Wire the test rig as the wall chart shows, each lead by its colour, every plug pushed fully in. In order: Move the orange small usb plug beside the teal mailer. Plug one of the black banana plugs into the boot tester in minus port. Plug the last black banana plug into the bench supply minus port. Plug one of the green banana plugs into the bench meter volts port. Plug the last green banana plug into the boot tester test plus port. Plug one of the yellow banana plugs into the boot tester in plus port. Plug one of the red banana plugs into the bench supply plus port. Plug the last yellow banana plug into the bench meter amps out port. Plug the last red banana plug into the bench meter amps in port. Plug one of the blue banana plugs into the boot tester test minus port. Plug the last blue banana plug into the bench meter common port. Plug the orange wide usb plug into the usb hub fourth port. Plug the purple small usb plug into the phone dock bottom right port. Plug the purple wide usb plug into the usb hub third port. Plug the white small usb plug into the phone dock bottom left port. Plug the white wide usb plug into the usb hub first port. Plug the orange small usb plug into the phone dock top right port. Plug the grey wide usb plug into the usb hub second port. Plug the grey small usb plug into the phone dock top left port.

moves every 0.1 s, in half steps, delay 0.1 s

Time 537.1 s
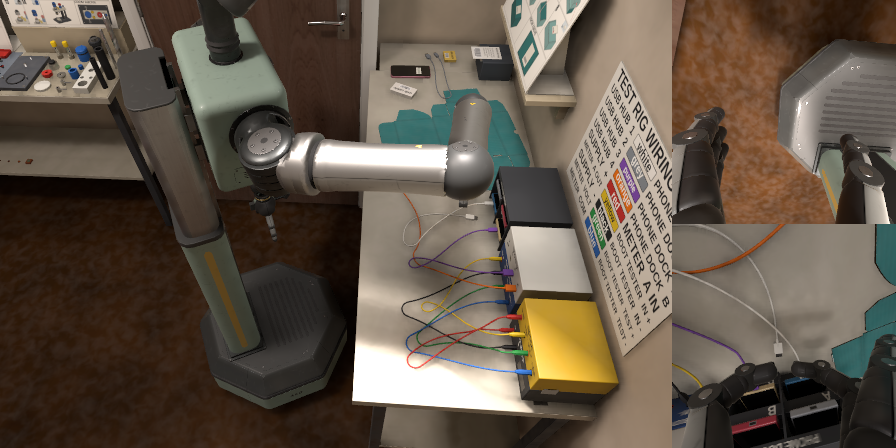C552 R577745468515598509521488597014t500484629i523600631m500515630r477602629e546648396 L425855533500600500536500407126t500576645i523426647m500426647r477426647e428724586

hold
R501514493
R502530487
R504546482
R504554482500500500500
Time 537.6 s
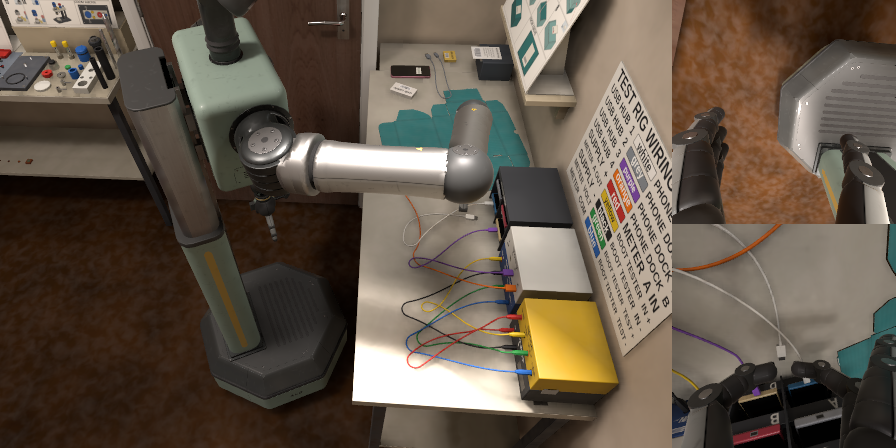C552 R578751466515598509521488597013t500484629i523600631m500515630r477602629e546651395 L425855533500600500536500407126t500576645i523426647m500426647r477426647e428724586

R501556486e504526507
R500550496
R500538509
R502530517
R504524516
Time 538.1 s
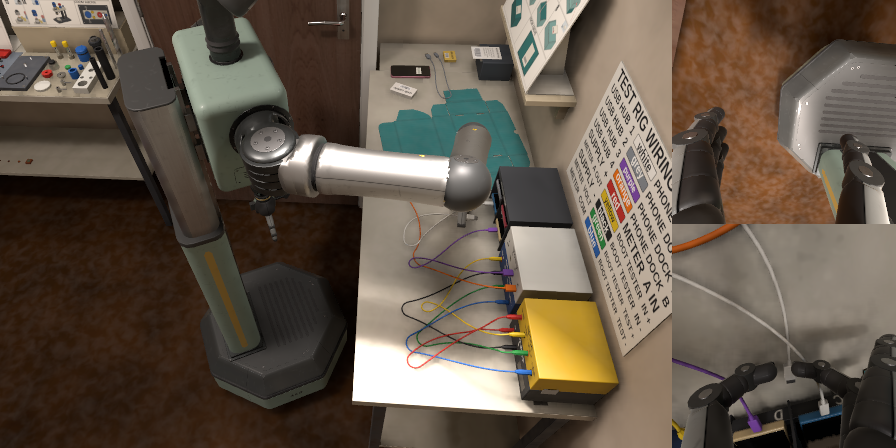C552 R579764466514599509521488597013t500484629i523600631m500515630r477602629e547658398 L425855533500600500536500407126t500576645i523426647m500426647r477426647e428724586

R506520506
R503510501
hold
hold
Ri500502498m500499500
Rt500503501m500495500
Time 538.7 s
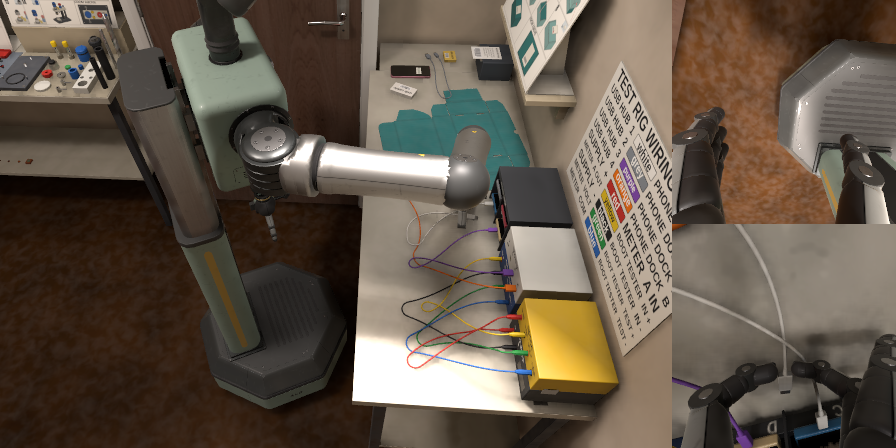C552 R579766467514599509521488597012t500485627i523600631m500515630r477602629e548660400 L425855533500600500536500407126t500576645i523426647m500426647r477426647e428724586

hold
Rm500495500
Rt500503501m500495500
Rm500495500
Rt500502501m500495500
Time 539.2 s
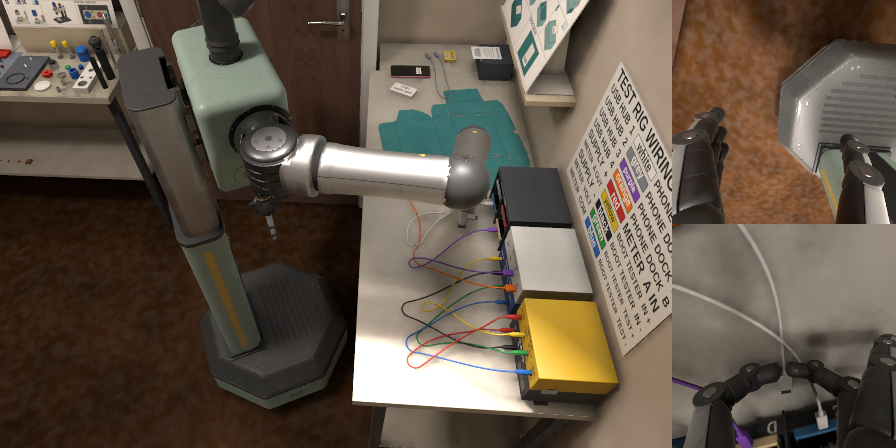C552 R580766467514599509521488597001t500489628i523600632m500508630r477602629e548660400 L425855533500600500536500407126t500576645i523426647m500426647r477426647e428724586

Rt500503501m500495500
Rt500500501m500498499r500500501
Rt500502499i500501499m500494496r500498502
Rt500504498i500497502m500491495r500494505
Ri500494505m500491495r500494505
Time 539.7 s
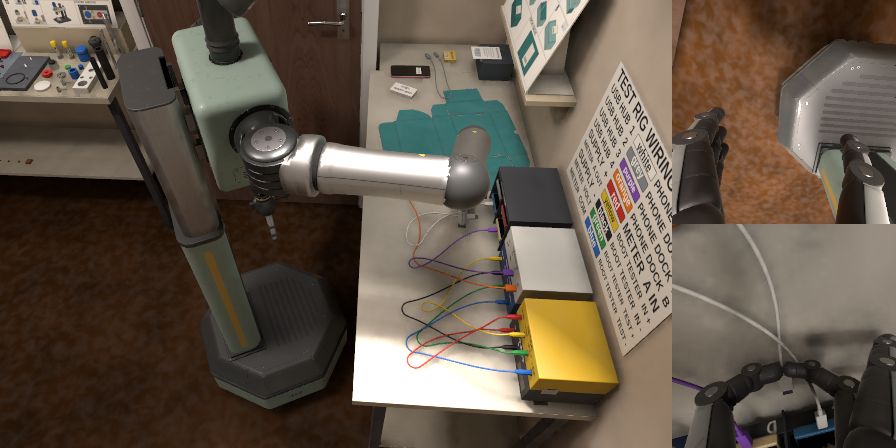C552 R580766467514599509521488597000t500490628i523597634m500506631r477600631e548660400 L425855533500600500536500407126t500576645i523426647m500426647r477426647e428724586

R499502498i500494504r500494505
Ri500496503r500494505
Ri500497502r500493505
Ri500495503r500493504
Ri500497502r500493504
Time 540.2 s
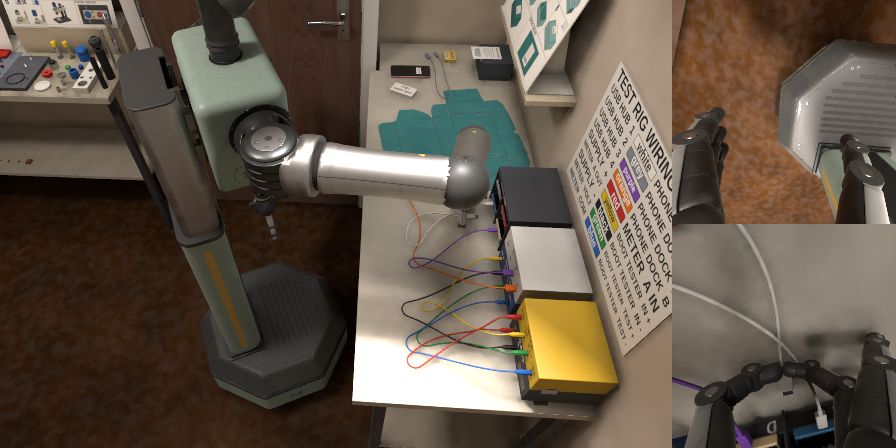C552 R580766467514599509521488597000t500490628i523590639m500506631r477590639e548660400 L425855533500600500536500407126t500576645i523426647m500426647r477426647e428724586

Ri500496502r500493504
R499502498i500496503r500493504
R499500498r500493504
R498486496
R494470494i500499500r500496502
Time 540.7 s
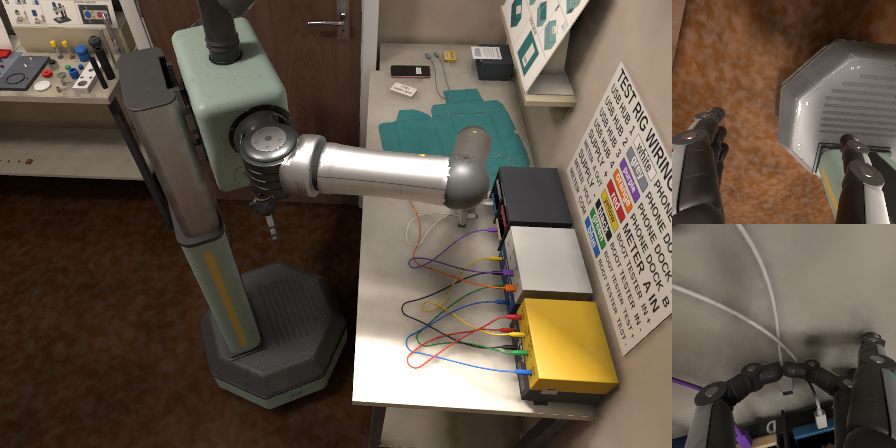C552 R580765467514599509521488597000t500490628i523588641m500506631r477580644e548659399 L425855533500600500536500407126t500576645i523426647m500426647r477426647e428724586

R491462489499498503500i500501499m500494496
R489460481498494505500t500502499i500504497m500496497r500501499
R483456466497490511500i500507495r500505497e492468477
R476454449497486515500i500508494r500507496
R478454435497486515500r500506497
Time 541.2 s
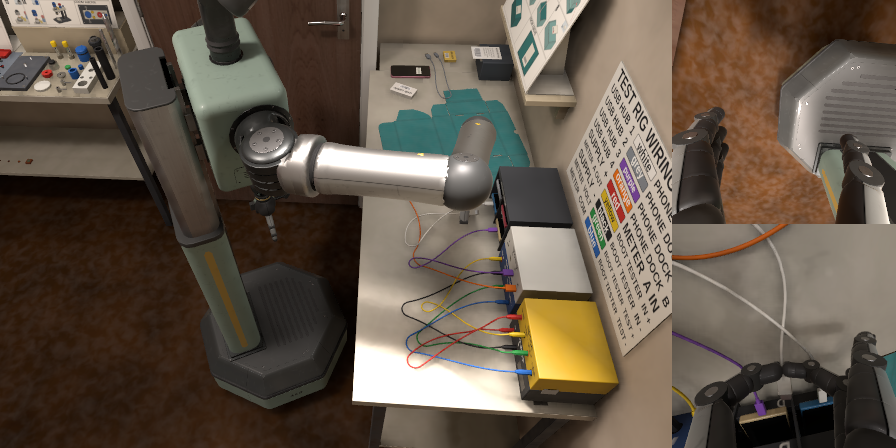C552 R576754460507599508515491598000t500490628i523586642m500505631r477583643e545652392 L425855533500600500536500407126t500576645i523426647m500426647r477426647e428724586

R482458426497490511500t500503499m500495497r500503499
R487464418498494505500i500505497m500494497r500499501
R492468411499498503500t500504498i500503498m500493496r500495502
R498470410t500503498m500494496r500496502
R507474418t500502499i500502498m500496498e468490449
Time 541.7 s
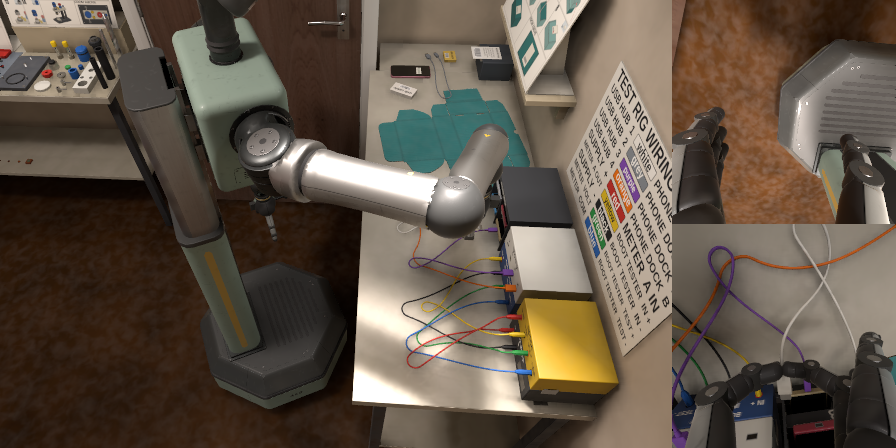C552 R573745437501600508510492599000t500490629i523589640m500505631r477582643e536649372 L425855533500600500536500407126t500576645i523426647m500426647r477426647e428724586

R525488443i500504497r500502499
R543500470i500505496r500504498
R543508488r500504498
R535508497i500506496r500504498
R515504499
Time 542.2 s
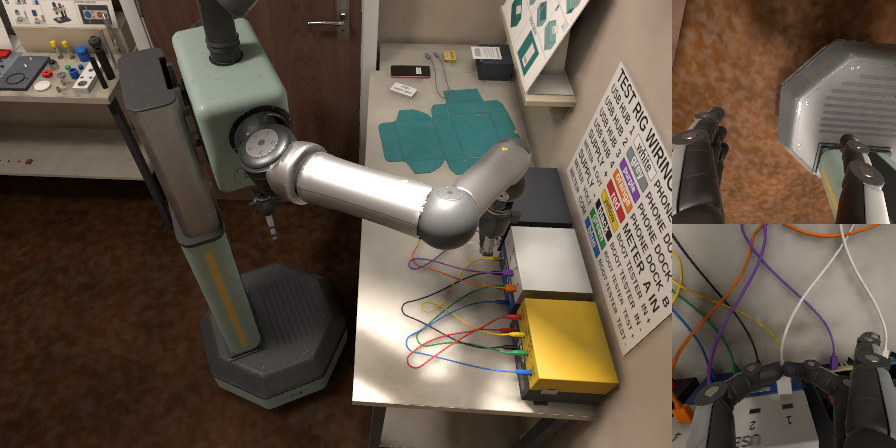C552 R583745428501600508510492599000t500490629i523589640m500505631r477586641e536648371 L425855533500600500536500407126t500576645i523426647m500426647r477426647e428724586

R502500499
Rr500501499
hold
Ri500501499
hold
hold
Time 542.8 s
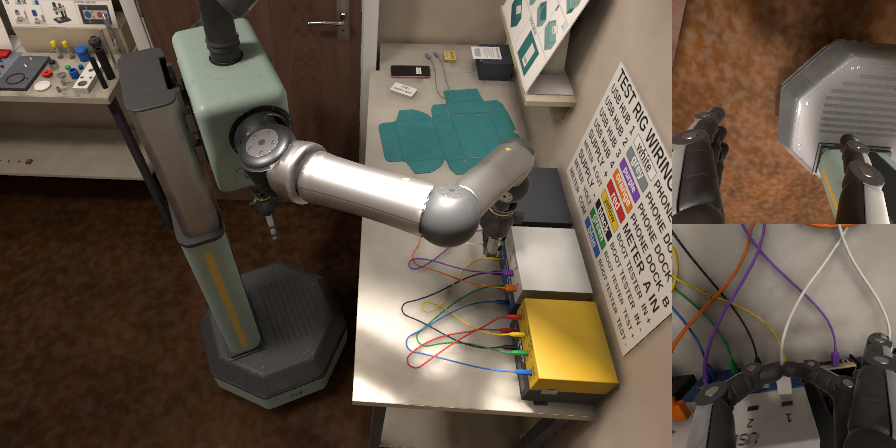C552 R584745428501600508510492599000t500490629i523593637m500505631r477587640e536648372 L425855533500600500536500407126t500576645i523426647m500426647r477426647e428724586

hold
hold
R500498500496500502500
R504496500492500507500
R508496502490500510500
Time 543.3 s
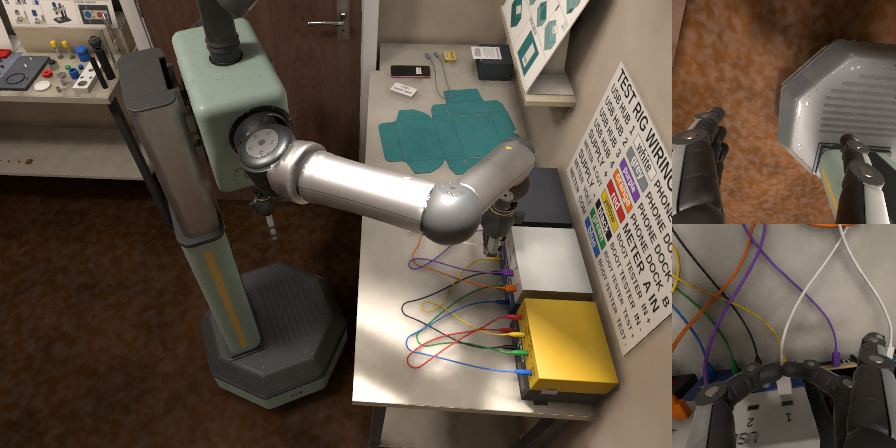C552 R584745428499600505510495599000t500490629i523591638m500505631r477588640e538648375 L425855533500600500536500407126t500576645i523426647m500426647r477426647e428724586

R508496502488500511500
R507496501487500509500
R504496500490500508500
hold
hold
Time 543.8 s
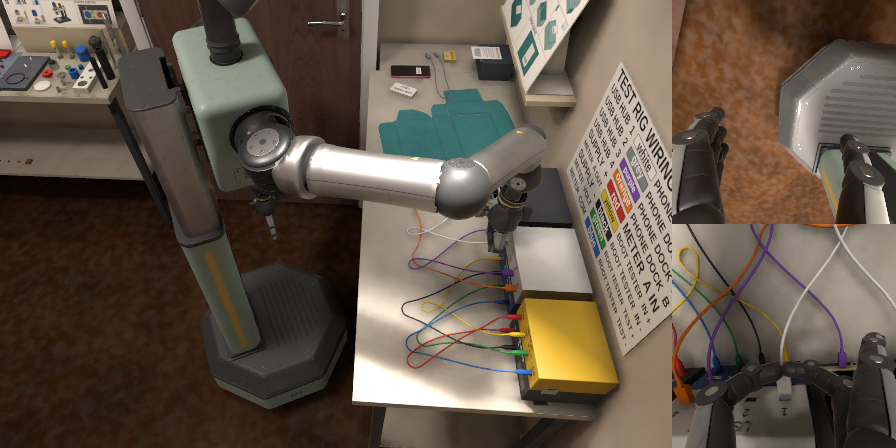C552 R586744428490599496510505599000t500490629i523591639m500505631r477588640e542647385 L425855533500600500536500407126t500576645i523426647m500426647r477426647e428724586

hold
hold
R500500500
R502502499
R502504499
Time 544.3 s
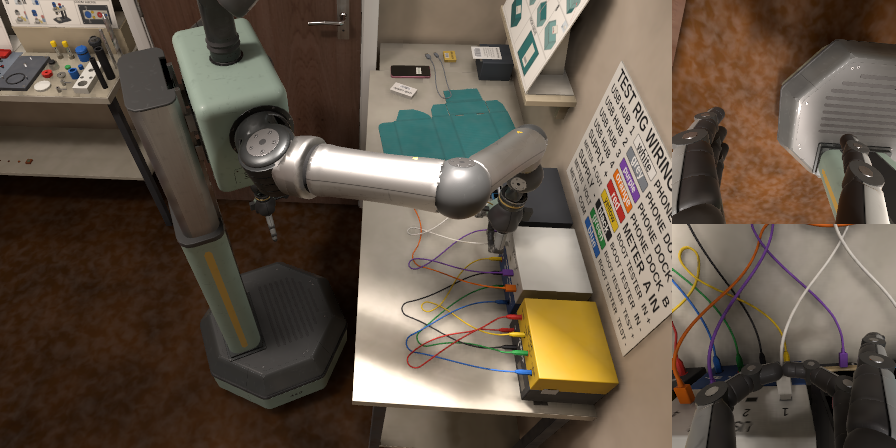C552 R586745428491599496510505599000t500490629i523591639m500505631r477588640e542647385 L425855533500600500536500407126t500576645i523426647m500426647r477426647e428724586

R502504499
R504500498499498498500
R504496500499496498500
R505494502501492493500
R507492501500488488500t500503498i500502498m500495496r500499501
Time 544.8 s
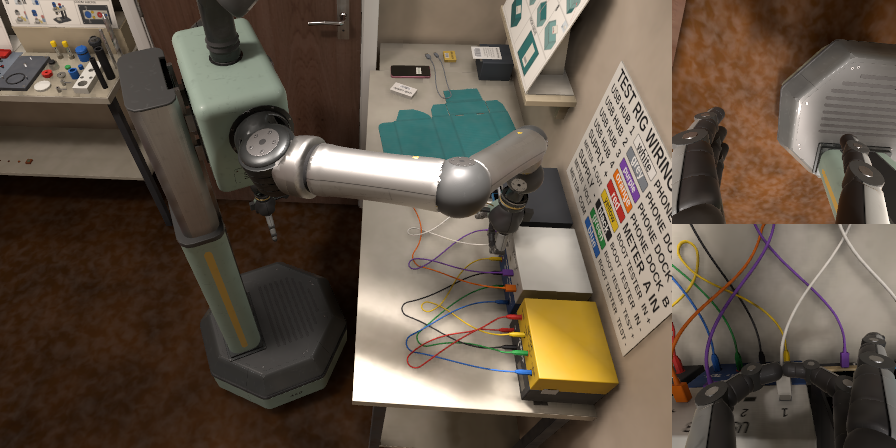C552 R587745428493600496507505600000t500490629i523591639m500505631r477588640e542647385 L425855533500600500536500407126t500576645i523426647m500426647r477426647e428724586

R511492499499490489500t500504498i500501499m500494496r500497502
R517494498501494493500i500500499m500493496r500494503
R522494499500496496500t500505497i500501500m500492495r500494503
R525494500501498497500i500501499m500491495r500494503
Rt500506497m500491494
